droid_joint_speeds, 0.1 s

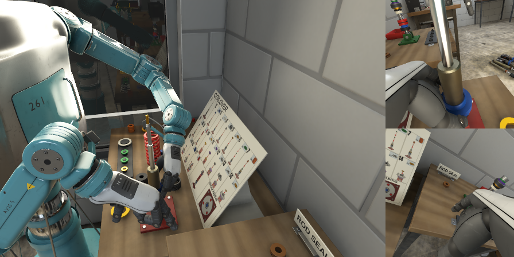R joints 17 17 -5 134 17 -102 23, 439 -220 920, 0 14 -99, 100 -4 0, 72, tips 15 -12 123, 16 105 124, 6 44 74. L joints 60 28 -83 87 93 -41 -5, 403 -17 805, -44 -29 -85, -54 84 0, 34, tips 15 -13 124, 15 -81 126, 6 -44 72. Torso joints 303. Base. Camera 573 -535 1329, -10 85 -51, 99 12 0

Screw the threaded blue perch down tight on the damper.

[0.00, 0.00, 0.01, 0.00, 0.00, 0.00, 0.00, 0.25, 0.000, 0.000, 0.000, 0.000, 0.000, 0.000, 0.000, 0.000, 0.000, 0.00, -0.11, 0.08, -0.20, 0.26, -0.24, -0.44, 0.80, -0.001, -0.031, -0.010, 0.001, 0.029, -0.017, 0.000, 0.000, -0.012, 0.000, 0.000, 0.000, 0.00]
